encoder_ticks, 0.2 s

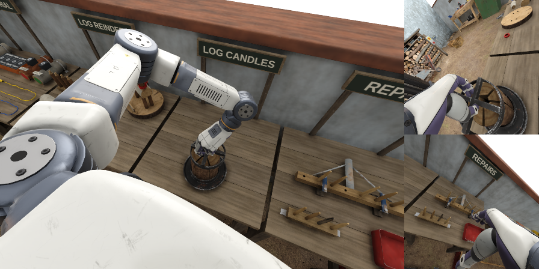R joints -24 42 29 144 45 -86 19, 356 -352 1130, 0 0 -100, 100 0 0, 96, tips 15 -12 123, 21 106 124, 4 106 125, -13 107 122, -28 104 102. L joints 80 36 -111 96 99 -96 -148, 409 224 1010, 0 0 -100, 87 -49 0, 24, tips 16 -32 123, 22 -71 125, 7 -71 125, -10 -43 56, -22 -42 51. Torso joints 900. Base. Head 35 55. Camera 109 43 1601, 47 33 -82, 57 -82 0
1778,2527,2377,3686,2564,1065,2268,96,15,-12,123,21,106,124,4,106,125,-13,107,122,-28,104,102,2962,2459,787,3145,3171,957,360,24,16,-32,123,22,-71,125,7,-71,125,-10,-43,56,-22,-42,51,900,0,0,2048,2446,2673

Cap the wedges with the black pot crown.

1775,2525,2380,3685,2564,1067,2266,96,15,-12,123,21,106,124,4,106,125,-13,107,122,-28,104,102,2961,2470,774,3145,3149,961,325,9,18,-58,113,22,-59,122,6,-57,120,-10,-43,56,-21,-41,51,901,0,0,2048,2445,2673
